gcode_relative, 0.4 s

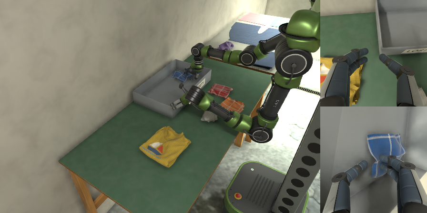R 761 -202 34, 54 0 -84, 84 -5 54, 26, tips 0 -23 146, 12 21 146, -12 21 147. L 571 256 152, 71 0 -71, -10 -99 -10, 25, tips 0 21 146, 12 -20 147, -12 -21 147. Base. Camera -27 1161 1004, 48 -61 -62, -81 -59 -4

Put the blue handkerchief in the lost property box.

T1 G91 G1 X-6.0 Y1.0 Z24.2 A0.5 B-0.1 C-0.6 S25.0
T1 M100 (thumb) 0.0 1.7 0.0
